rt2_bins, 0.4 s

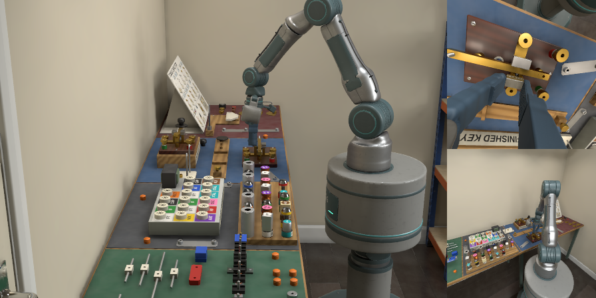R 400 -264 835, 6 14 -99, 17 97 15, 29. Base. Camera 793 2131 1626, -11 -94 -32, -99 12 -1

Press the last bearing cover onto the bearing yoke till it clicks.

0 126 131 128 128 128 128 254 128 128 128
